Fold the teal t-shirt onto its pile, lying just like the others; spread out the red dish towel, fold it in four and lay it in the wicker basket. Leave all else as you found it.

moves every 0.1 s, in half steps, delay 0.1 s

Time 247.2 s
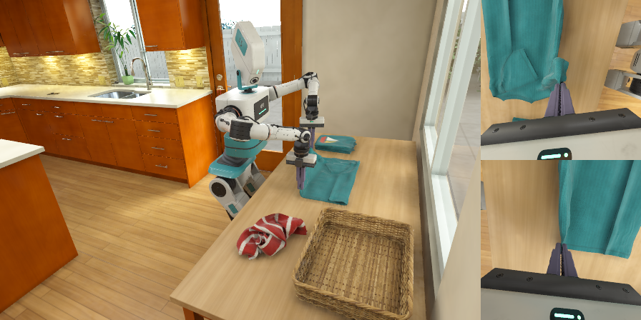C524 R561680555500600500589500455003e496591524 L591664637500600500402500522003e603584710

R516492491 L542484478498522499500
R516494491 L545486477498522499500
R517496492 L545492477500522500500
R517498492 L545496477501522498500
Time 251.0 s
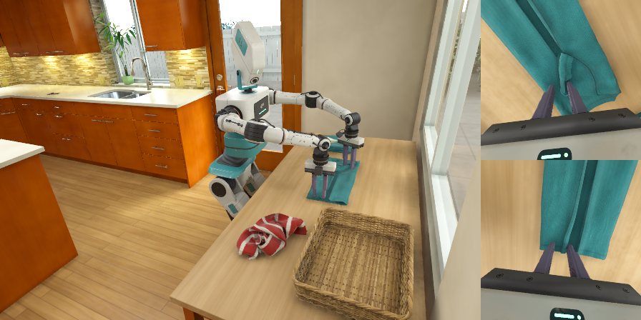C524 R580687545500600500590500456032e510596529 L636685612500600500442500581033e600606678

hold
R508500496e507492504 L506500492
R514498493 L512498486
R521496490 L513496480
R521492490499502502503 L516492477502500501503
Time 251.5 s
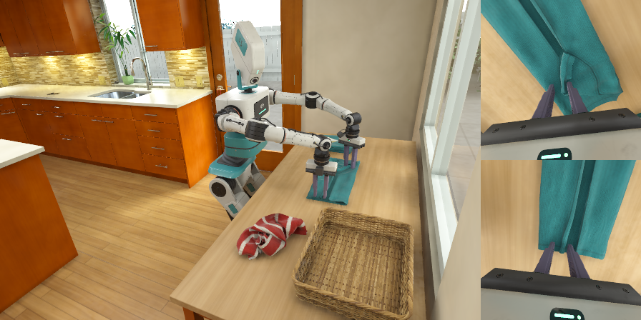C524 R581687545500600500590500456032e511595530 L637685611500600500442500581033e599606675

R513484495499508502500 L509486477502496501500
R504478498500512500505 L502478479501490498505
R498466499500514500500 L500468486499488497500
R496458502500514500507 L499462487498488499507
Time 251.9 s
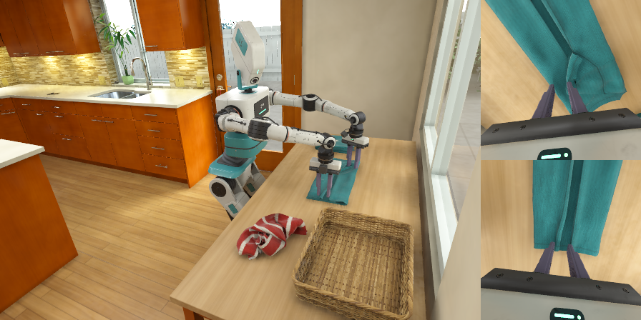C524 R584684543500600500587501451032e514594531 L639682606500600500439499579033e594607665

R494456505500514500500 L498462489500490500500
R492458504500512500500 L498462489500490500500
R492464502500508500500 L497468493500492500500
R493474503500506500500 L499476497
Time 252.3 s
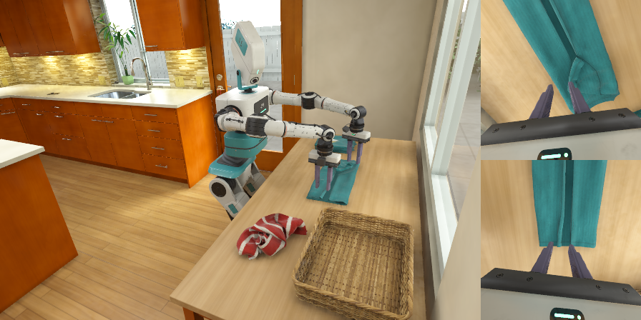C524 R583674544500600500582500442039e511590531 L639674604500600500433500574040e592603662

R496486502 L499488497500498500500
hold
hold
L502500501
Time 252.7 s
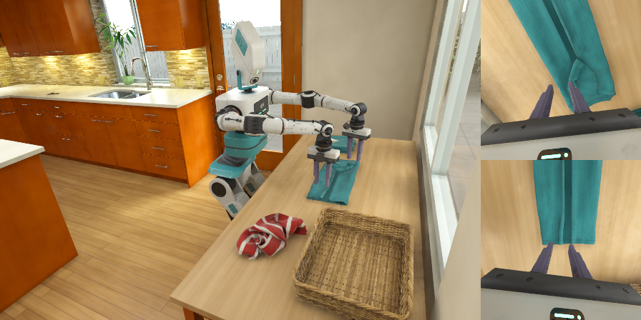C524 R582671544500600500580500440039e510589530 L638671603500600500431500573040e591601662

hold
hold
hold
R502500504 B500500499
R501500506 L498500496 B501500496
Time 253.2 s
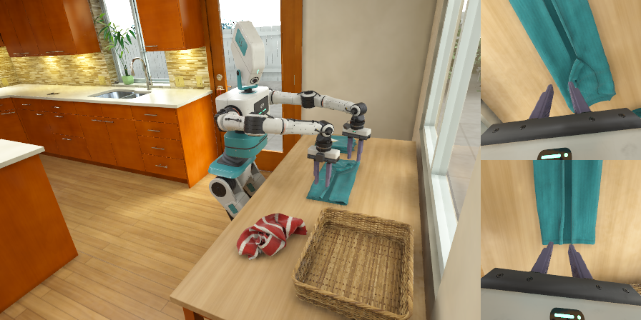C524 R582671544500600500580500440039e510589530 L639671603500600500431500572040e591601661

R498500506500498500500e501490503 L496500492500502500500 B503500493
R499500509e501492503 L495500489 B504500490
R501500513500498500500 L496500488500502500500 B505500488
R503500517500496500500 L495500489500502500500 B506500486
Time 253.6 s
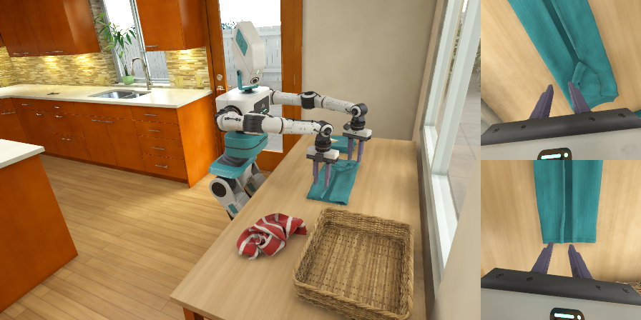C524 R581671544500600500580500440039e509588530 L638671598500600500433500574040e590602657

R505500521500494500500 L493500488500504500500e466506465 B507500484
R508502524500494500500 L493500493e491500492 B508500482
R509500526500494500500 L490500493e504498505 B509500480
R511500529500494500500 L496500495500502500500e495500494 B509500479
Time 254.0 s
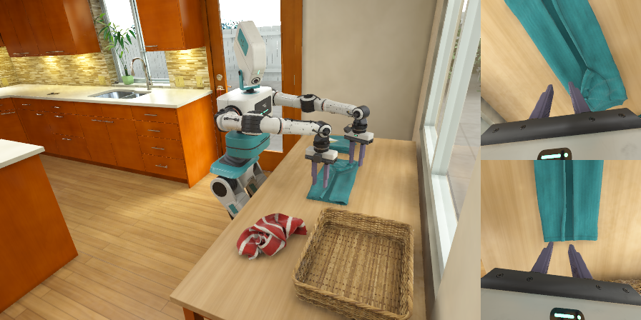C524 R579671542500600500579500439039e507587529 L636670588500600500439500579040e589603646

R512500532500494500500 L494500491e464510468 B509500478
R512500532500492500500 L488498497e514466515 B510499477
R516500533502492501500 L594370617511484498500e543438536 B510499477
R518500534500492500500 L602382625e532454531 B510500477
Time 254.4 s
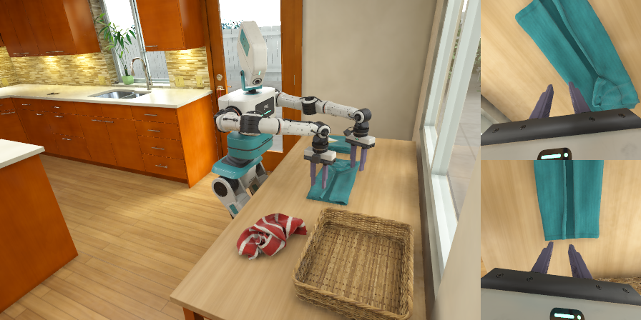C524 R577671541500600500578500437039e506587528 L633669574501600499446501584040e589601636

R519500540500492500500 L434588433491508503500e450560464 B509500478
R521496533501492498500 L367516255461558469500e389518422 B509500478
R515506527502492501500 L454554457498508499500e471528483 B509500479
R499496504500500500500 L499496504500500500500 B500500500
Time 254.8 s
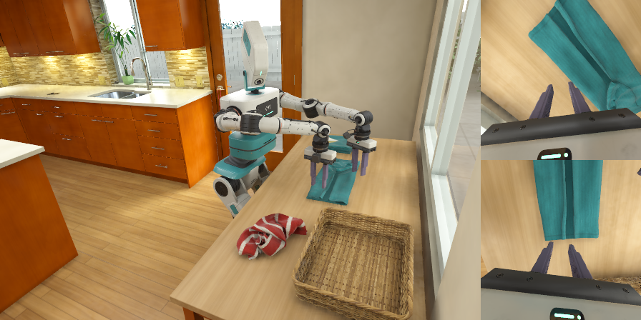C524 R578671541500600500577500437039e505587527 L630665554507599492460510591040e585601624

hold
R499502497500500500500
hold
hold
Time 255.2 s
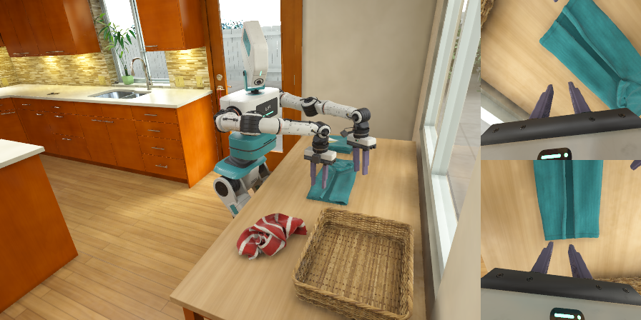C524 R577671541500600500577500437039e506587527 L629664555507599492460510591040e586601624

hold
hold
hold
R500500500
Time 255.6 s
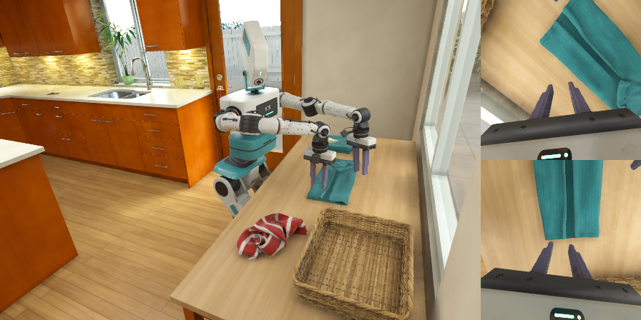C524 R577671542500600500577500437039e505587527 L629664555507599492460510591040e586601624

hold
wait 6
R500500500500502500500 L502500504500496500500e536478525
R500500500500504500500 L499500512500490500500
R501498503500506500500 L499500523499482502500
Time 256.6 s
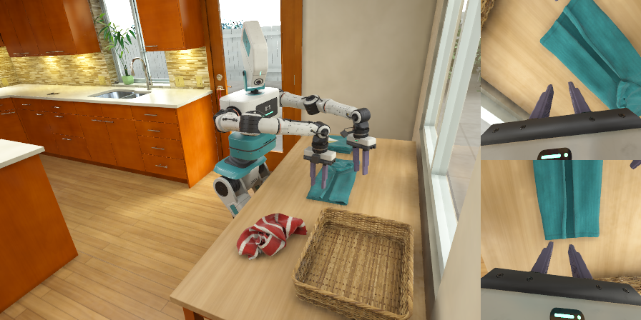C524 R577671541500600500577500436039e505587527 L630664555507599492458510590040e589599626

R501498503498510499500 L495498528499476502500
R501498503499512497500 L495498533499472502500
R501498503499512497497 L494500537499468502497
R502498504499512497497 L494502537499466502500
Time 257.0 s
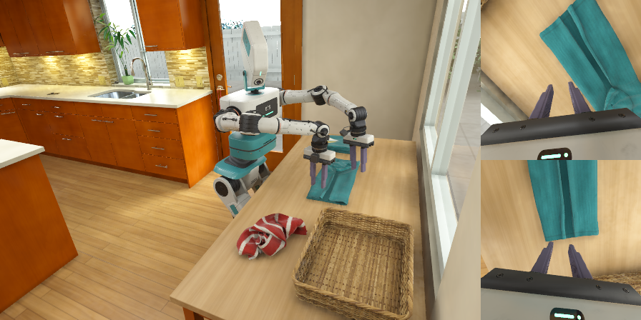C524 R577670542501600500572499430039e505586527 L629664562508599493441511580040e601590637

R502500504498512499500 L495500535499466502500
R501500503500514500500 L498500532499466502500
R501498506500514500500 L499500526499466502500
R503498507499512497500 L498502521501468503500
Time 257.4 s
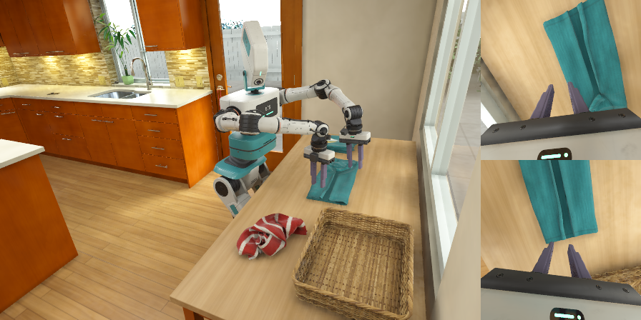C524 R578670543502600499565498424036e505586527 L628664569509599493423511562037e607585645

R503500507499512497500 L500502517501468503500
R501500506499514497500 L501502513499466502500
R503500507499514497500 L502500508497466501500
R503498507499514497500 L501500506497466501500
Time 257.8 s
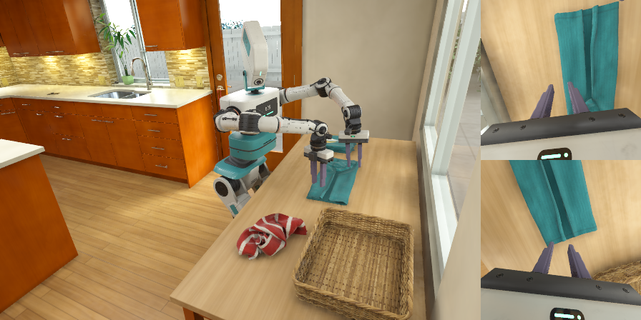C524 R578670544504600498556496418036e505586527 L628665572509599495409511541037e608583648

R503498507501514496500 L504500505499468502500
R504500508501514496500 L504502505498468503500
R504500508499514497500e501490503 L502504504496466502500
R503500509499514497500 L502504504497466501500
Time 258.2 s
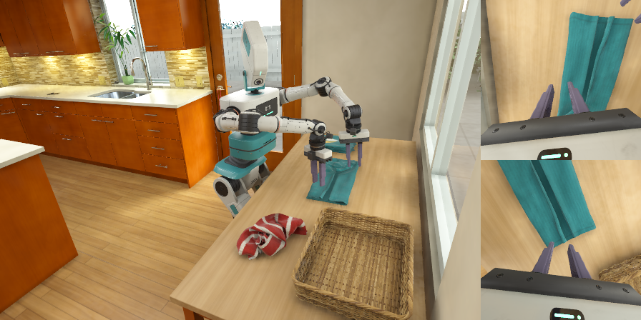C524 R579670546506600498547495412036e504585527 L629665573509599495402510516037e609582649

R505498511501514496500 L502504504497468501500
R505500511501514496500 L501504503496468502500
R507500512498514496500 L501504503496466502500
R505500513498514496500 L501504503497466501500
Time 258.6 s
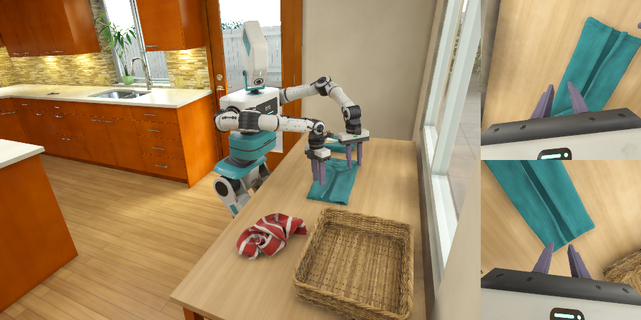C524 R580669548509600497537493407036e505584528 L629666574509599495401509491037e609581649

R505500513501514496500 L501504503499468502500
R507500514501514496500 L501504503498468503500
R508498517501514496500 L502504501496466502500
R508498517501514496500 L503504502497466501500e496494499
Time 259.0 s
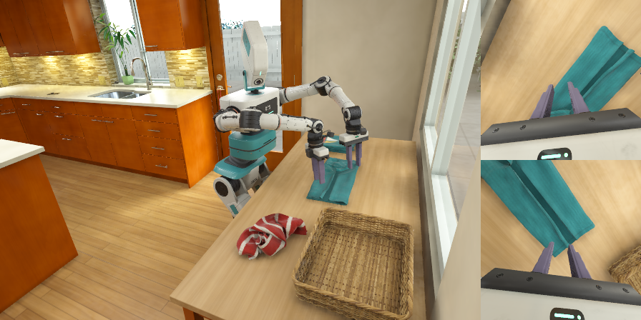C524 R581670551512599495527492404036e506583528 L629667575509599495406507466037e609581649

R507500514499514497497 L501504503497468501497
R509500516499514497500 L500504500496468502500
R509500518499514494500e510488510 L503504502496466502500
R511500520499514494500 L502504504497466501500e506508502
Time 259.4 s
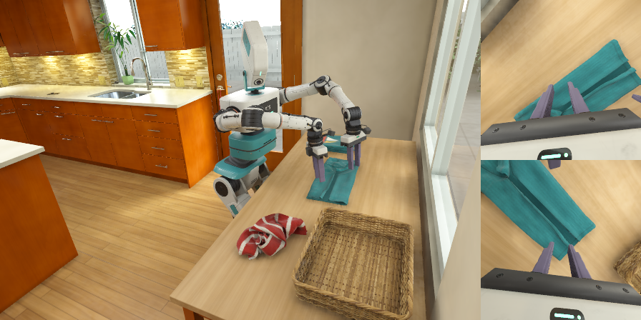C524 R583669555514599493516491402036e508582529 L630667575509599495418505443034e608580649

R510500521501514496500 L499504502497468501500
R511500522502512497500 L500506500499468502500
R514500526505510496500 L502504501499466502500
R517502531506510495500 L502504501497466501500
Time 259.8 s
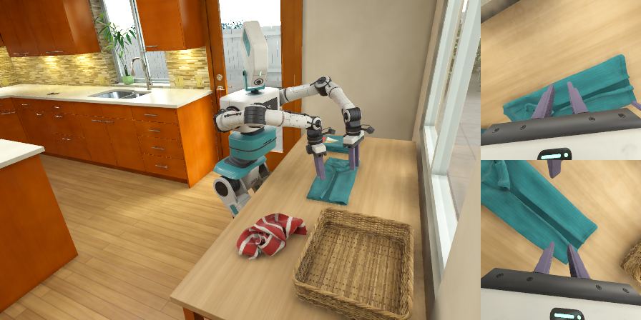C524 R586669560516598493506492401033e510580532 L630668575509599496435503424034e609581649

R520502535503512495500 L502504501497468501500
R522502539503512495500 L502504501500468500500
R525502541506510495500 L502504501500466500500e501510498
R525504541506510495500 L500504500497466501500
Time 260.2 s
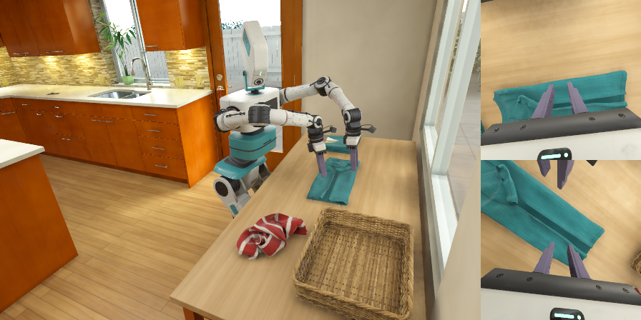C524 R590670568520598494497495400033e515581534 L630669576510599497456502410034e608581648

R526502544503510495500 L502506501497468501500
R524502543503510495500e527498521 L502504501500472500500
R521502536505508496500e524496521 L500504500500474500500
R516502526504506498500e517500514 L500504500500480500500
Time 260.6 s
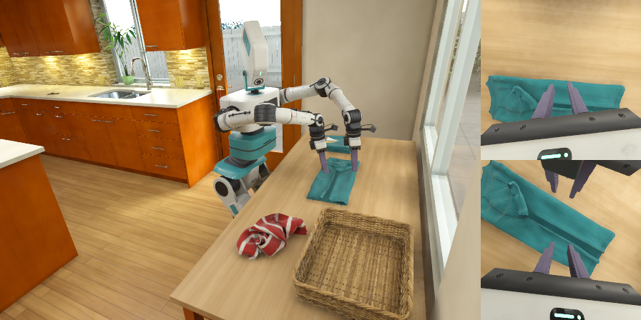C524 R595670577523597496489498401033e521581538 L630670576510599498478501402034e608582648

R512500518502504497500 L502502501497486501500
R507500512 L500500500
hold
R500500500500500500500
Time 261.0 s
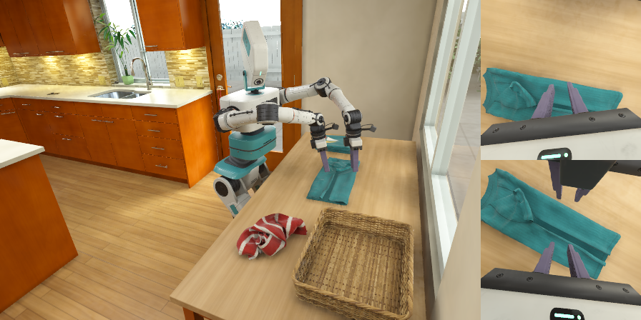C524 R597671581524597497487500401033e523581541 L630671576510599498487500401034e608582648

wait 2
B500500499
B500500496
B501500493
B501500490
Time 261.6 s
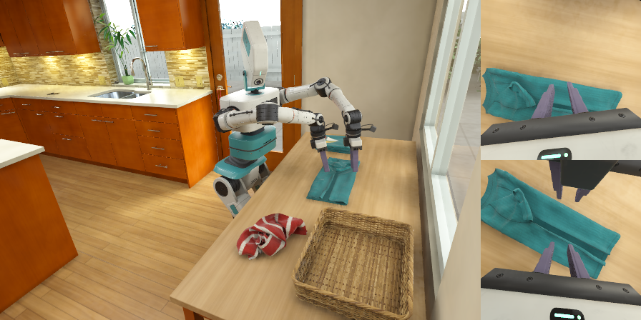C524 R597670580524597497486500401033e523581540 L630671575510599498486499401034e608582647

B502500488
B502500487
B502500486
B502500484
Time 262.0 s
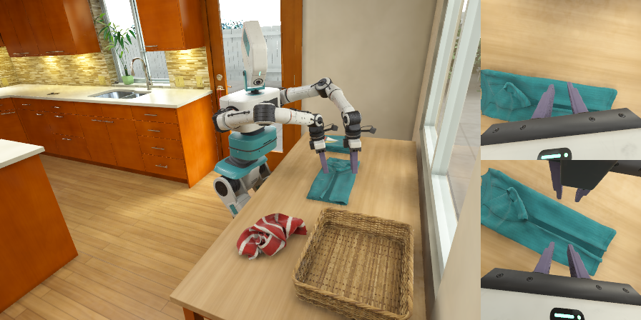C524 R595670576524597496483500401033e520581539 L628671570510599498483500402034e608582643

B502500483
B502500484
B502500485
B501500485
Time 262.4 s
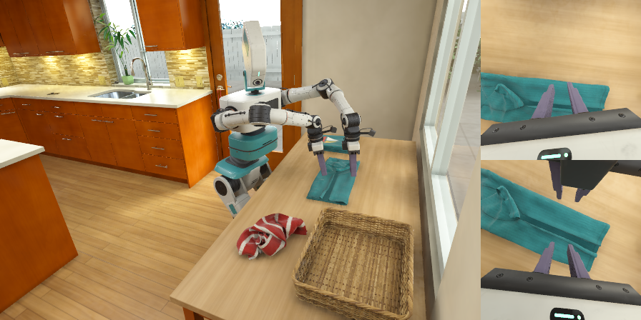C524 R592670571524597495478500402033e515581538 L624671564510599497478500402034e608582637

B501500486
B501500488
B502500491
B501500494
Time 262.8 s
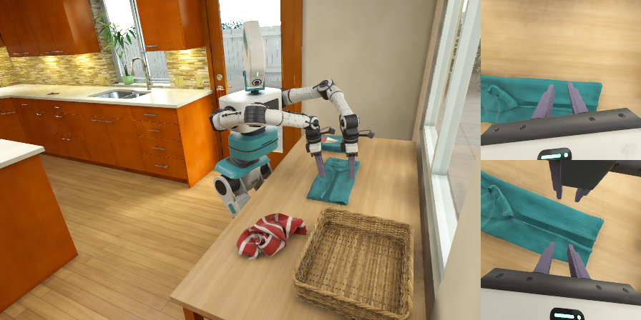C524 R589670567523597494474500403033e510581537 L621671558510599497474500404034e608582632

B500500496
hold
hold
hold
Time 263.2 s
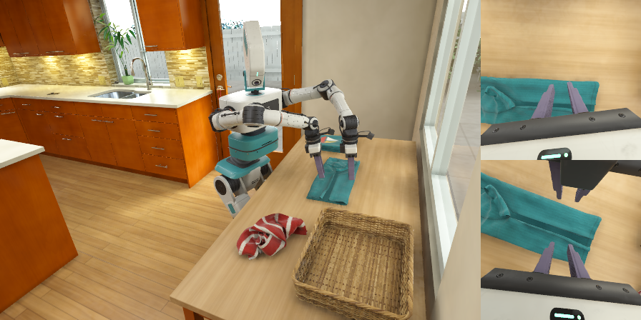C524 R588670566523597493473500404033e509581537 L620671557510599497472500404034e608582631

hold
hold
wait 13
R495500494500502500500 L491500492500502500500
R487500487500504500500 L482500480498504499500
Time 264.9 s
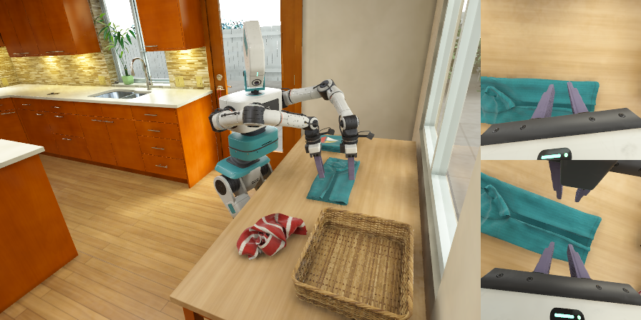C524 R588670566523597493473500404033e509581537 L620671556510599497472499404034e608582631

R479502478498506499500 L473502469499506497500
R473504472499508497500 L465504462501506496500
R469508467501508498500 L460508456499508494500
R468512466500510500500 L458512455498510496500
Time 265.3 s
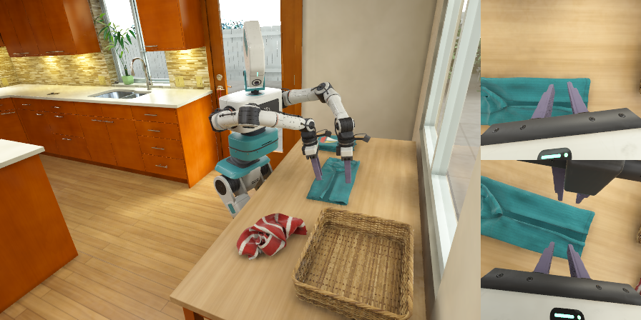C524 R583671561524597492468500405033e505581534 L613671549512599496468500405034e603584626

R470516470498512499500 L463516458498512496500
R475518473498510499503e478500490 L469518464496512495503
R480522477498510499500e483500493 L474520468496512495500e480528479
R485522480499512497500 L480522477499510494500e486536485
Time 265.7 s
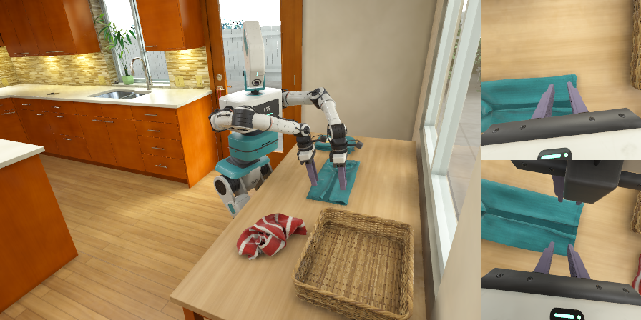C524 R577675554524596489461500408033e498582531 L606675541515599493460500408034e596589619

R487528487 L485528483498506496500
R491532489500504500500 L490532486499504497500
R494538491 L494538491
R496542495500502500500 L496542495498502499500
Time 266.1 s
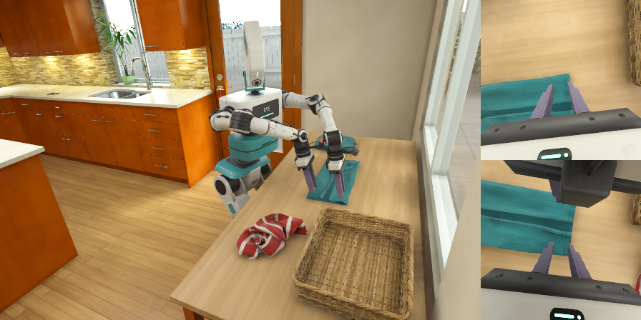C524 R575681551525596488456500410036e496584529 L603681537517598492456501410037e592596616

R498536499 L499536497
R498524499 L501526498
R498512499 L500512500
hold
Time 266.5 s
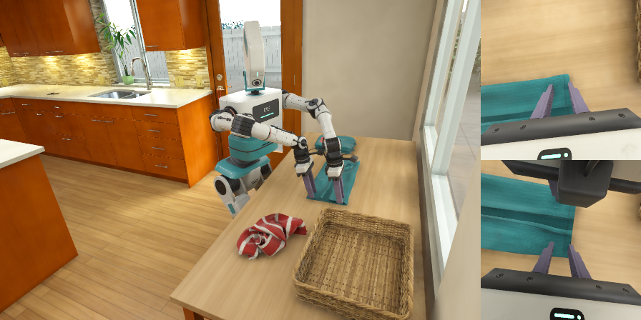C524 R574688550525596488455500411036e497589529 L602688536517598491455500411037e591601614

R500500500500500500497 L500500500500500500497
R500500500500500500496 L500500500500500500496
R500500500500500500509 L500500500502500501509
hold
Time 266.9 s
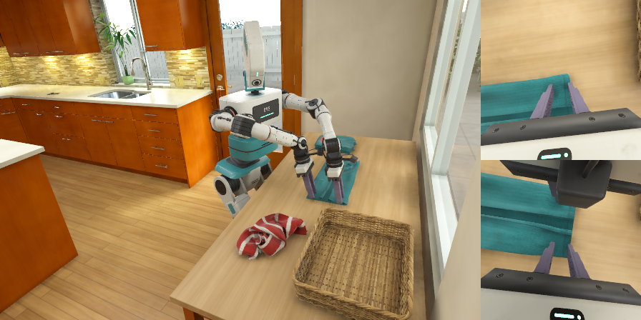C524 R574688550525596488455500411032e497589529 L602688536517598491455500411033e591601615

hold
hold
hold
hold
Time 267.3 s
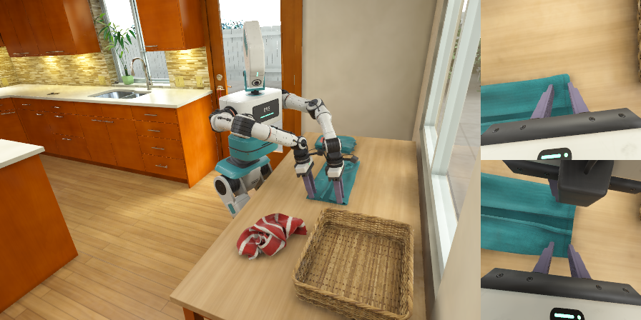C524 R574688550525596488455500411035e498589529 L602688536517598492455500411036e590602614

hold
R500502500 L500502500
R501504498 L500504500
L501508498
L501508498
R500504500 L500506500
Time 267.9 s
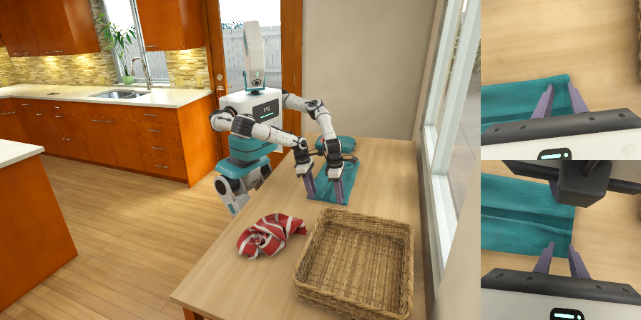C524 R574688550525596488455500411035e498589529 L602689536517598492455500411036e590602614

L500508500
hold
R501504498 L500506500500500500500
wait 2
R500504500500500500493 L500506500500500500493
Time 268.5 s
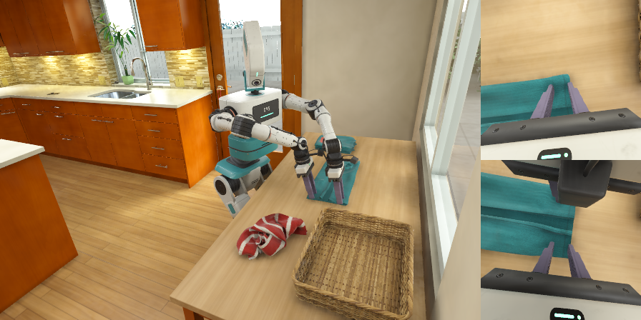C524 R574689550525596488455500411035e498589529 L602689536517598492455500411036e590602614

hold
L502508501
L502508501500500500504
R501506498 L500508500500500500497
hold
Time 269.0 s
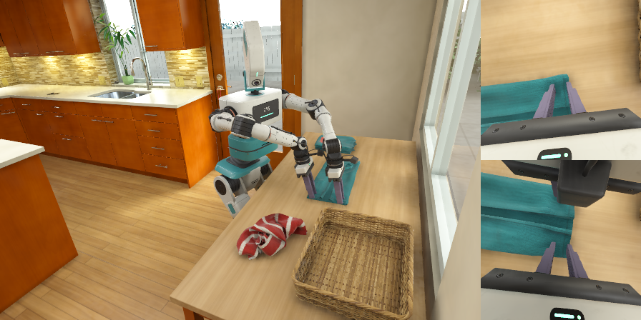C524 R574689550525596488455500411029e498589529 L602689536517598491455500411029e591602614

R500504500500500500493 L500508500500500500492
hold
R500506500
hold
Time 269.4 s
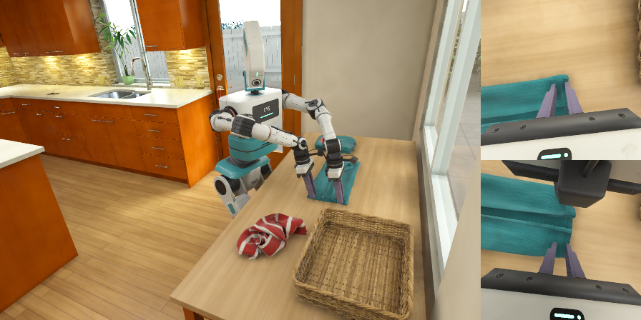C524 R574689550525596487455500411022e498589529 L602689536517598491455499411022e591602614

R500506500502500501492 L502508501502500501493
hold
R500506500500500500494 L500510500500500500493
hold
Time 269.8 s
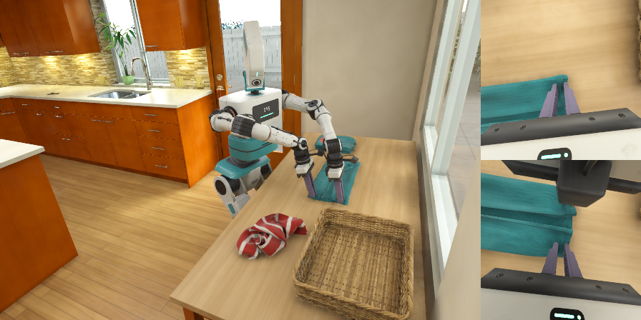C524 R574689550525596488455500411009e498590529 L603689536517598491455500411010e590602614

R500506500500500500495 L499510502502500501495
R500506500502500501495 L500510500502500501495
hold
hold
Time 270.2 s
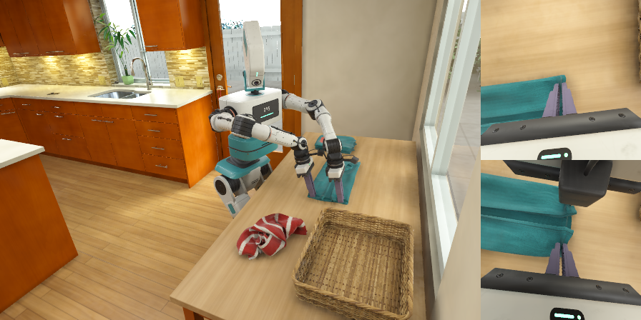C524 R574689550525596487455500410006e498590529 L603689536517598491456500410007e590603614

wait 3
R501500503 L501504503
R501492506500502500500 L501494506501502498500
R503478509 L500480507e516488508
R505466511501502498500 L502466508500504500500
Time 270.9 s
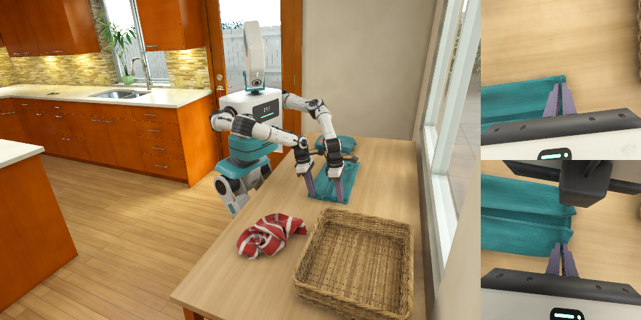C524 R575687551525596487455500411006e498589529 L603688537517598492455500411007e591602615

R504458515503504499500 L502458511500504500500
R503456517 L503454514503504499500
R505454518500506500500 L502454516502506501500
R507456522500508500500 L503454514502508501500
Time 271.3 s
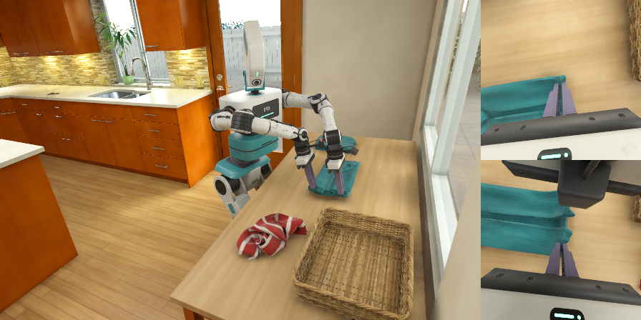C524 R575678554525596488453501412006e498585530 L603679539517598492452501412007e595596617

R506456523501508503500 L503454517502508501500
R506456523501508503500e513470516 L500456517502508501500
R508456524500510500500e512468518 L502456518501510503500
R506458526500510500500 L502456518501510503500
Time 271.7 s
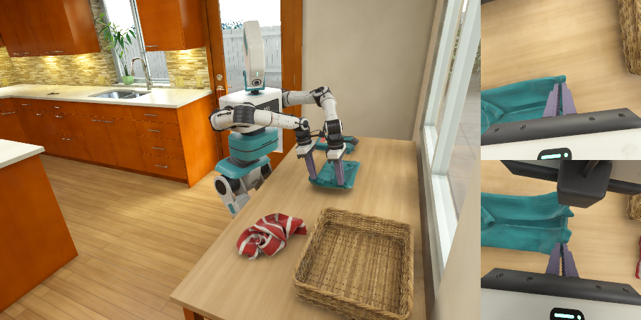C524 R577668559523596486447501415006e500579532 L603669543516598491447501415007e600588622

R506460526502510501500 L504458519502508501500
R508458527502508501500 L501460520502508501500
R507460529499508502500 L501460520501510503500
R509460530499510502500 L503460521501510503500
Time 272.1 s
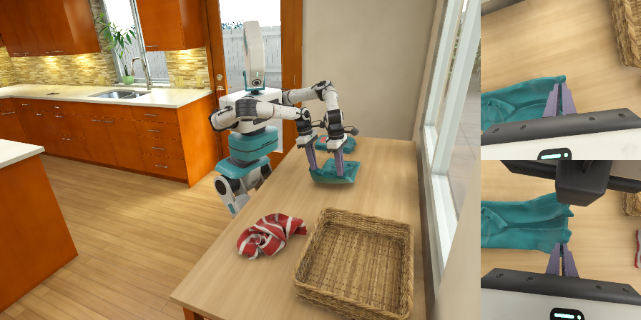C524 R578659565522597485441501419006e502574536 L604659547514599491441501419007e603582626

R508464527502508501500 L501464520502508501500
R508470524502506501500 L500470517500506500500
R505478518500506500500 L501478513500504500500
R504486515 L500486510502504501500
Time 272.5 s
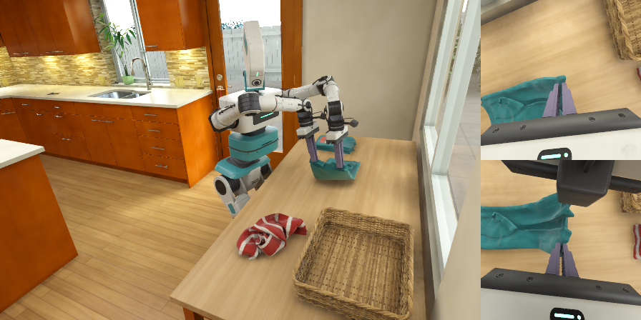C524 R580652571520597484437500423006e506570540 L604652551513599490437500423007e606577632

R502492508500502500500 L501494506
hold
L500500500
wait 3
B500500501
B500500509
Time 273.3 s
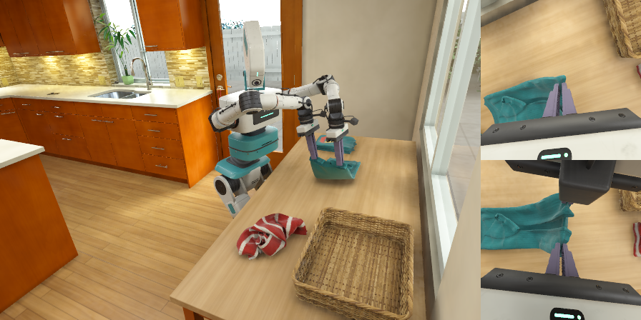C524 R580650572520597484436500423006e507569541 L604651552512599490436501423007e607576633

B500500523
L502500501 B500500539
R502500501 L503500502 B500500553
R502500501 B500500563
